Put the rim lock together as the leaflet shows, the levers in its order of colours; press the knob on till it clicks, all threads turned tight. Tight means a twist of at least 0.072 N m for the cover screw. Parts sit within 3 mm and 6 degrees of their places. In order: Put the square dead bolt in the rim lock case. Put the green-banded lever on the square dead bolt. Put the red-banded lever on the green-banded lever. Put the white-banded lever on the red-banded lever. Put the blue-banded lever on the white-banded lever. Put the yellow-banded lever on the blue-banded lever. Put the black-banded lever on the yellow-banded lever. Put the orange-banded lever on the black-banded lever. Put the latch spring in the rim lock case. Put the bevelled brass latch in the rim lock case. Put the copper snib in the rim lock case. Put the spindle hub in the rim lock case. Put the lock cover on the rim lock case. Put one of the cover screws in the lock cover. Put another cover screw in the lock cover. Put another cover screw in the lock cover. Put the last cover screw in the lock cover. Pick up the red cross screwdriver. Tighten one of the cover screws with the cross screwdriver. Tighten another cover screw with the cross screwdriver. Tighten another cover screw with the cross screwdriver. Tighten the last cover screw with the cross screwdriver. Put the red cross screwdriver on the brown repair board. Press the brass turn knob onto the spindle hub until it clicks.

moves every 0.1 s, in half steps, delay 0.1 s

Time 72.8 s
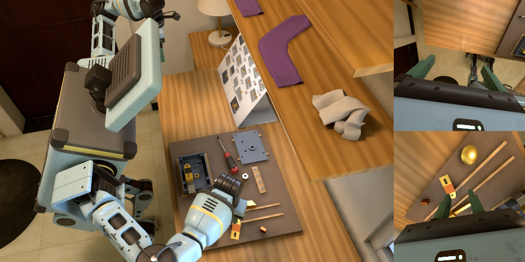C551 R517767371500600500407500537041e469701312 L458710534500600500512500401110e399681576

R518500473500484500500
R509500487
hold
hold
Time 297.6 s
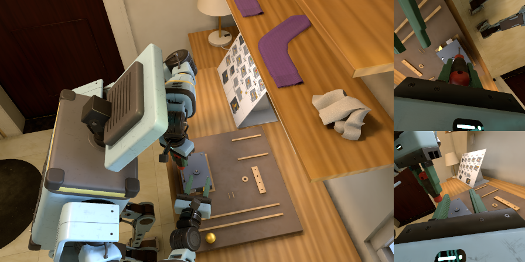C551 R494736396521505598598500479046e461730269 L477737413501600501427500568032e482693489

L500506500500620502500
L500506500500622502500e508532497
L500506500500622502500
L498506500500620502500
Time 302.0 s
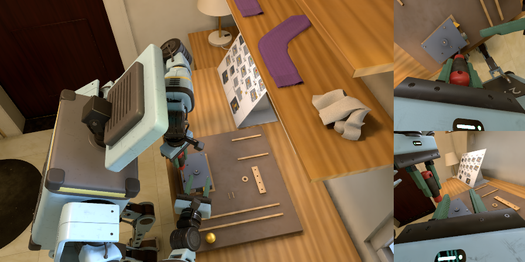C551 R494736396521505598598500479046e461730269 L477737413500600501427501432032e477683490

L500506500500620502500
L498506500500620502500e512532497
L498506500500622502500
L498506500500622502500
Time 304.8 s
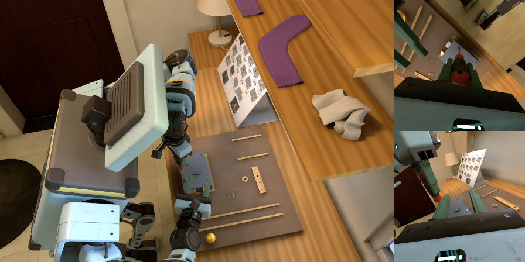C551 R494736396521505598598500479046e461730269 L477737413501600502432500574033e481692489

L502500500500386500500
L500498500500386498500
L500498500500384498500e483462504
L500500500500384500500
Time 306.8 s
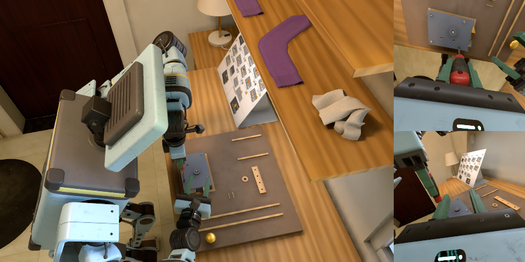C551 R494736396521505598598500479046e461730269 L477738413501600501504501400032e473675490

L500506500500618502500e520540498
L500506500500620502500
L500506500500614502500e514532497
L500506500500608502500e508520497
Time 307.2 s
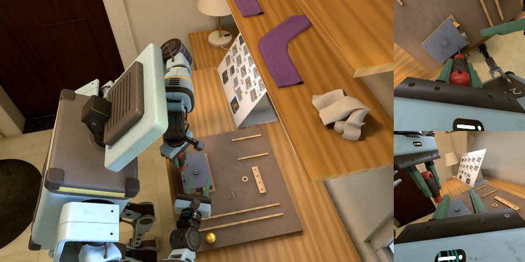C551 R494736396521505598598500479046e461729269 L477738413500600501427501432032e478683490

L498506500500610502500
L498506500500616502500e513532495
L500506500500620502500
L500506500500620502500
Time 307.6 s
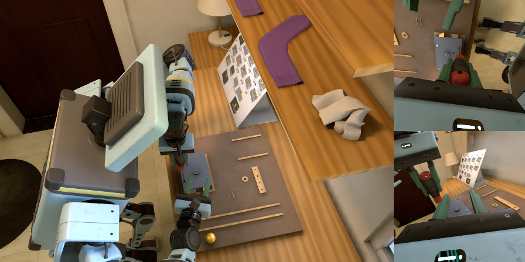C551 R494736396521505598598500479046e461730269 L477738413501600501400501508032e480688490

L498506500500620502500e512536497
L498506500500620502500
L498506500500620502500e509530495
L500506500500622502500
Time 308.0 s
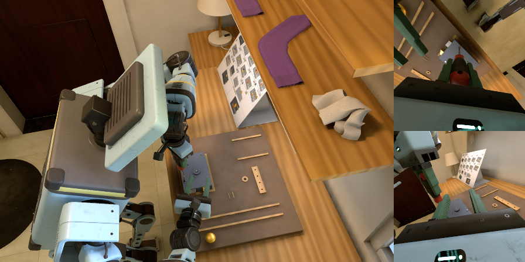C551 R494736396521505598598500479046e461729269 L477738413502600501444500583032e482695489

L500506500500620502500
L500506500500620502500e509530495
L498506500500620502500
L498506500500620502500
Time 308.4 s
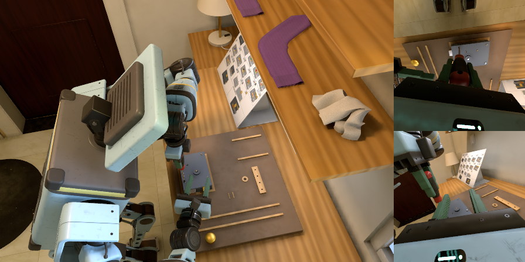C551 R494736396521505598598500479046e461730269 L477738413502600501530499596032e484701488

L500506500502622502500
L500506500502620502500e505526492
L500502500500584502500
L500496502500536502500e503518492
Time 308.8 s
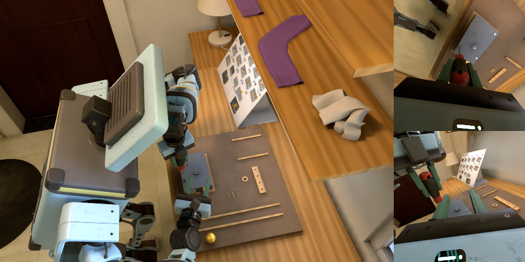C551 R494736396521505598598500479046e461730269 L477738413502600501593498537032e485707486

L500492502500476502500
L500494500500420500500
L500498500500392498500
L500500500500386498500
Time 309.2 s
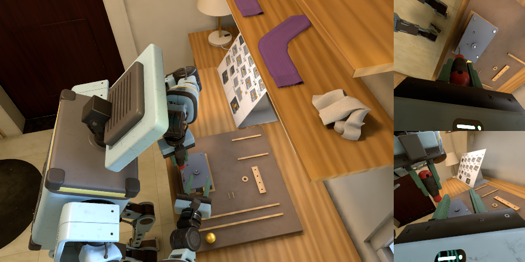C551 R494736396521505598598500479046e461729269 L477737413501600501587499549033e485708485

L500500500500386500500
L500498500500386500500e495472510
L500500500500386498500
L500500500500384498500
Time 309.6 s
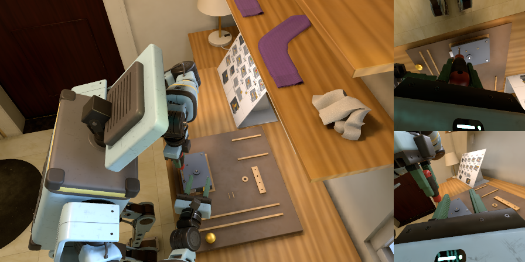C551 R494736396521505598598500479046e461729269 L477737413501600501519499598033e484702487

L500500500498384500500e491470511
L500498500498386498500
L500498500500386498500
L500500500500386500500e489468505
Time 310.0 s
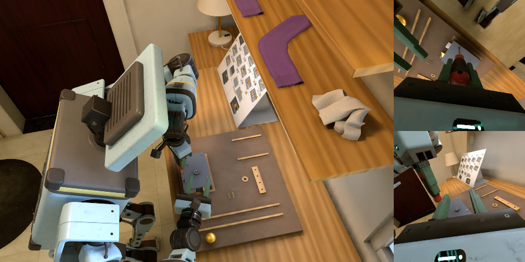C551 R494736396521505598598500479046e461729269 L477737413501600501437500578033e482696489

L502500500500384500500
L500498500500384500500
L500498500500386500500e487468505
L500500500500386498500
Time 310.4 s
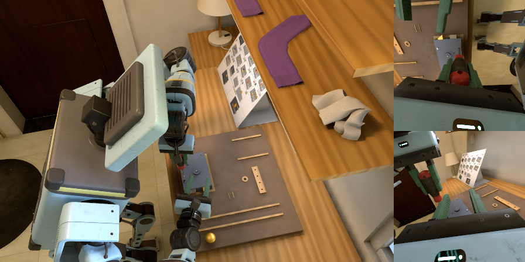C551 R494736396521505598598500479046e461729269 L477737413500600502400500502033e480689489

L500500500500386498500
L500498500498386500500e481462504
L500498500498384500500
L500498500500384498500
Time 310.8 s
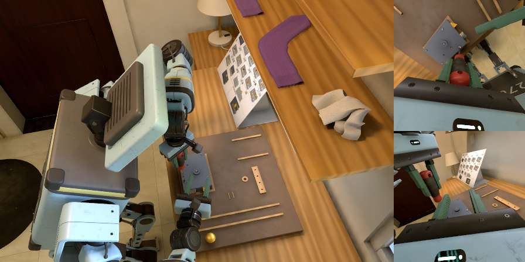C551 R494736396521505598598500479046e461729269 L477737413500600501434501425033e477681490

L500500500500386498500
L500500500500388500500e478462500
L500504500498420500500
L500508500498466500500
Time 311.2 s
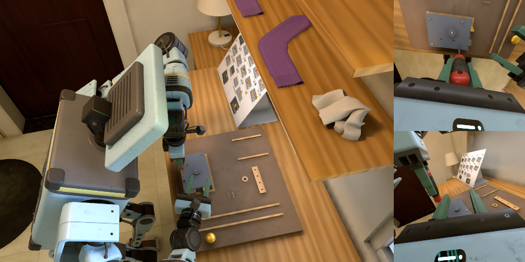C551 R494736396521505598598500479046e461730269 L477737413500600501515501401033e473674490

L500508502500492500500
hold
hold
L500506500500534500500
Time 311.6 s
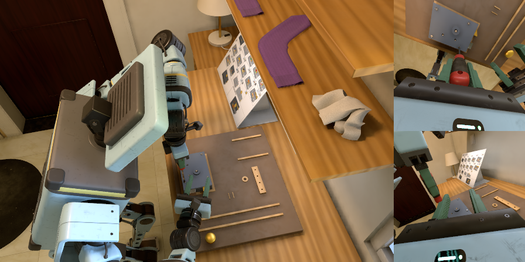C551 R494736396521505598598500479046e461730269 L477738414500600500530500405032e472672490

L500506500500568500500
L500506500502592502500e518530500
L500506500502606502500
L500506500500612502500
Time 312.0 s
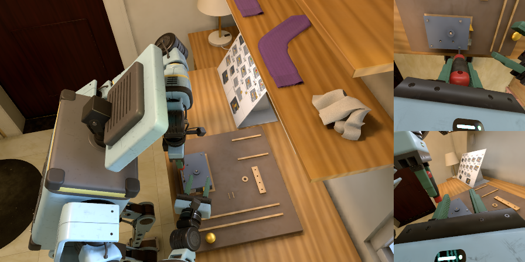C551 R494736396521505598598500479046e461730269 L477738413500600500488500401032e474677490

L500506500500614502500e518538500
L500506500500614502500
L500506500500614502500
L500506500500612502500e515534495
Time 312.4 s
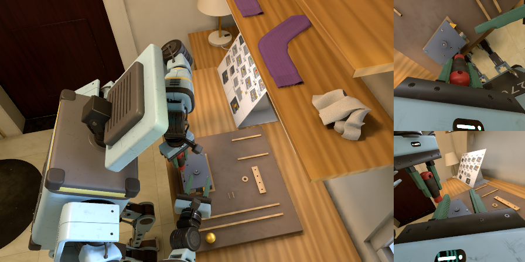C551 R494736396521505598598500479046e461730269 L477738413500600501418501442032e478684490

L498506500500612502500
L498506500500614502500
L498506500500614502500e511532495
L500506500500614502500
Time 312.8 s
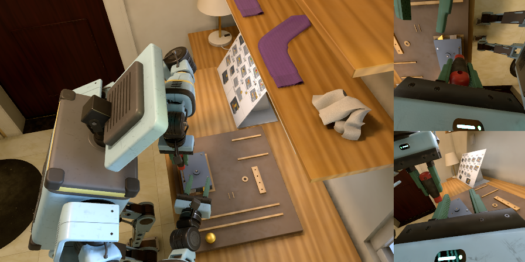C551 R494736396521505598598500479046e461729269 L477738413501600502402501522032e481691489

L498506500500614502500
L498506500500614502500e509530493
L500506500500614502500
L500506500500614502500
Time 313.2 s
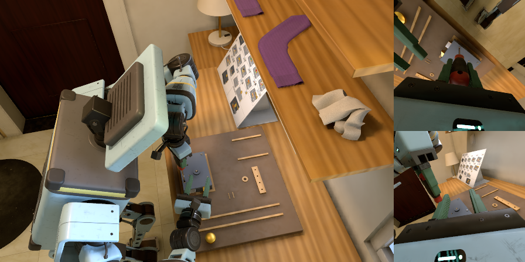C551 R494736396521505598598500479046e461730269 L477738413502600502452499588032e483697488

L500506500500612502500e507532495
L500506500500612502500
L500506500500614502500
L498506500500616502500e505528492
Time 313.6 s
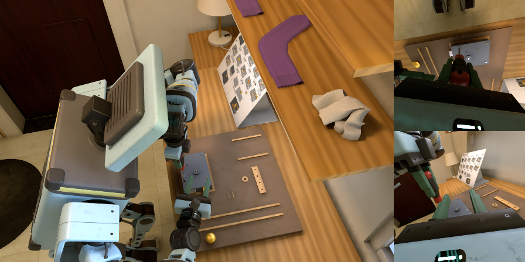C551 R494736396521505598598500479046e461730269 L477738413502600501533499595032e484703487

L498506500500608502500
L498506500500568502500
L500506500500528502500
hold
